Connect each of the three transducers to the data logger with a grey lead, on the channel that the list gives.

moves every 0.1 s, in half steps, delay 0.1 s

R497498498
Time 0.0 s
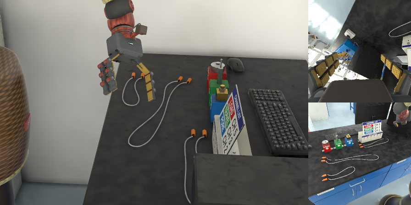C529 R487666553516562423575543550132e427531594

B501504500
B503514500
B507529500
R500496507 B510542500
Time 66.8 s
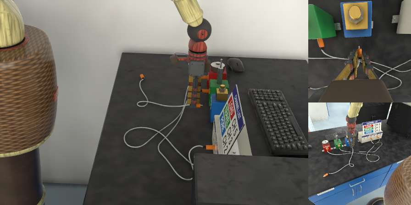C529 R539728658499600500495500400012e480570646

hold
hold
hold
R510498499501500498500
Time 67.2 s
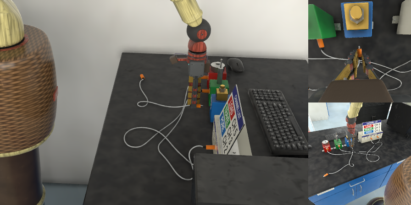C529 R539728659500600500496500400012e480570646

R518496498501500496500
R521496497
R518496498499500497500
R516496498
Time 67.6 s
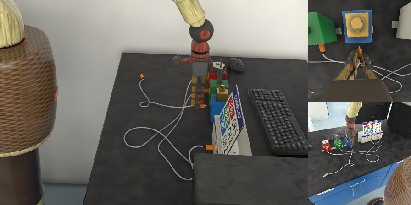C529 R543728658502600500496500400012e481572646

R513496499
R511496498
R512496496
R514494497
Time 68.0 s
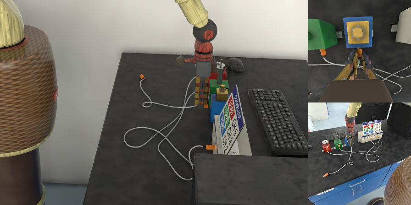C529 R546728658502600500496500400012e482573646

R516492498
R520492499
R523492498
R527490499
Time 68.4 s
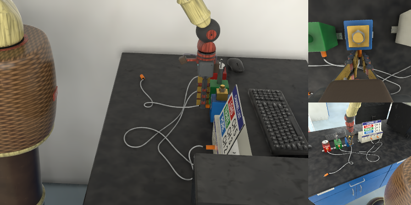C529 R547728658500600500496500400012e482575646

R532488499
R530488498
hold
hold
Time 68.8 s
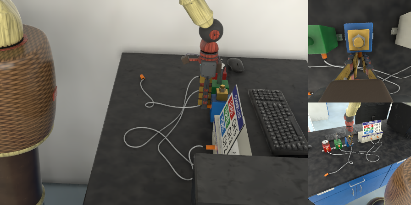C529 R549728658499600499496499400012e483577645

R511492498
R501494498
R497496498
R494496498
hold
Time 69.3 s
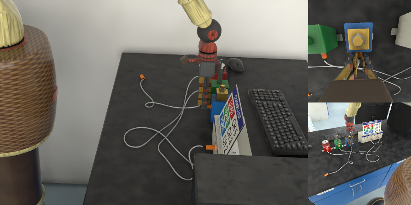C529 R549728658501600500496500400012e483576645

R495496497
hold
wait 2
R497496498500500500513
R498496499
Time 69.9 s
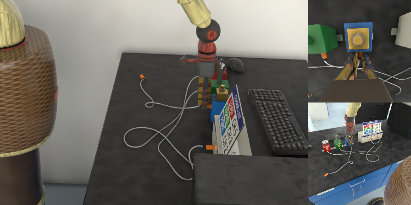C529 R549728658502600500496500400012e482575645

hold
hold
hold
R499494497
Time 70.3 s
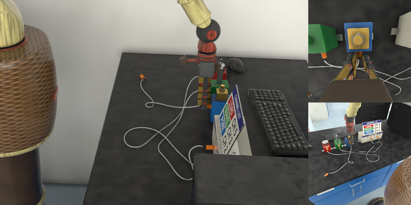C529 R549728658502600500496500400021e482575645

R497482498
R491468499
R471450507501500498500
R451440516506498499500
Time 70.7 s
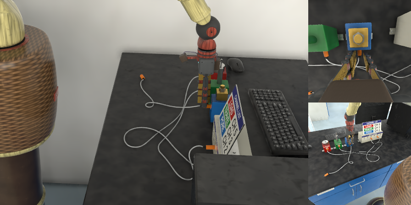C529 R548724659502600500496500400025e481572645

R440452532518492495500
R441472542530486494500
R446488546537482491500
R460492543538480489500
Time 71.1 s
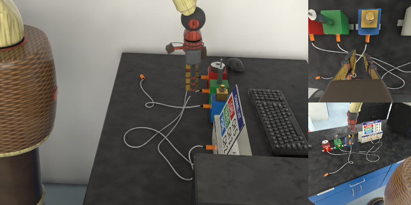C529 R536716666506599514503514401025e476560645

R467496538537478488500
R473496537538478489500
R471496543540474486500
R466494552547468480500
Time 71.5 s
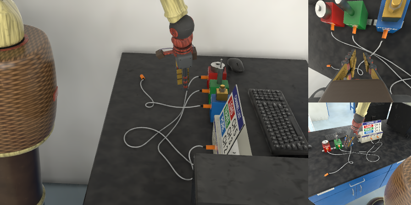C529 R530716674509591539519537409025e473558640

R461494558550464475500
R459494566549456470500
R454496573540450464500
R448498578525446462500
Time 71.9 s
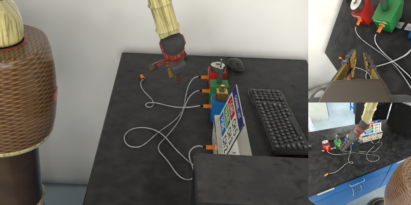C529 R522715687509573568550556434025e473567635

R443498582510444459500
R443498582496444459500
R444500578482446462500
R448502571467448466500
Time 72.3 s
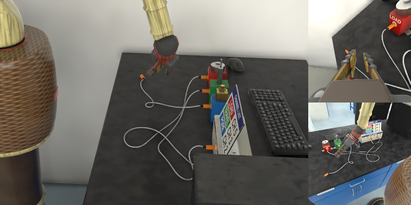C529 R511716704500569573584539463025e471571643

R450506565454452472500
R457506558448458477500
R461504551446464481500
R467506546449470486500
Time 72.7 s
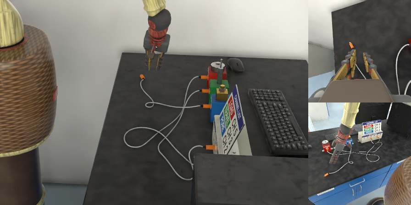C529 R502718717495589546598513486025e463563662

R470508542456474487500
R469512539459478490500
R470520542461482491500
R467534546465486491500
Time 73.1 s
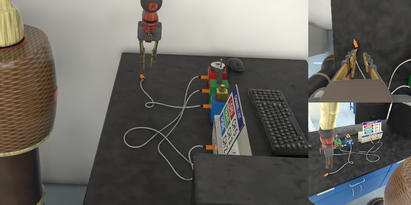C529 R495720727497599515600503502025e456559682

R471542536474490492500
R482536519
R493522503
R498506496
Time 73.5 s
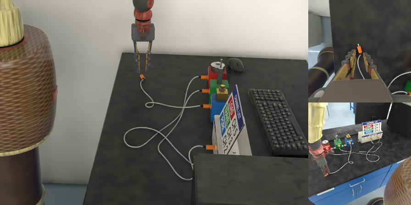C529 R491728734500600500600500508025e452567696

Re492528490
hold
hold
hold
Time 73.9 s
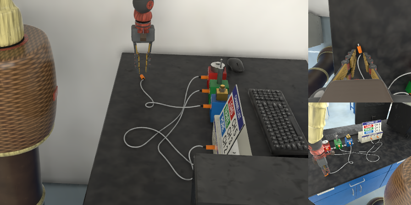C529 R491729734500600500600500508025e452568696

R498510499500502500500
R498522499
R498530499500502500500
R500530500500502500500
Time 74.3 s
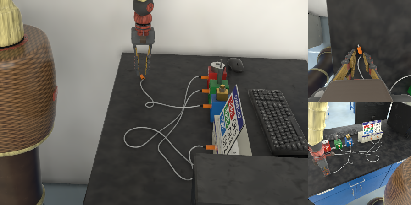C529 R491732734500600500600500507025e452570697

R498526499
R498518496500500500475
R498508496
hold
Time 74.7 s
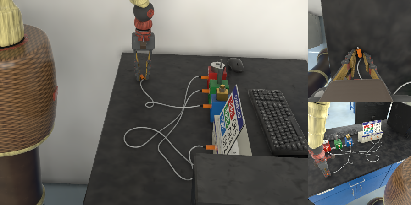C529 R491738734500600499600500506025e454576698

R498496499
hold
hold
hold
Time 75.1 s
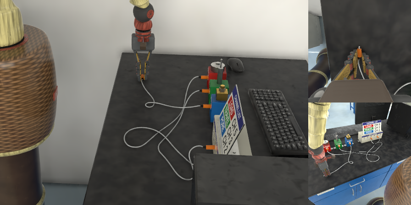C529 R491738734500600500600500506013e454576698

hold
hold
R498484496
R499470490
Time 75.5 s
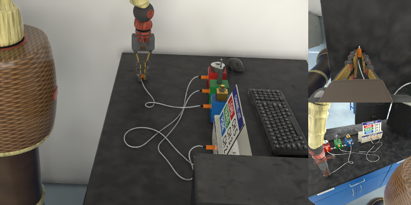C529 R491738734500600500600500506012e454576698

R507450471504502501500
R512442446508504503500
R521444428519508503500
R524454417529514507500
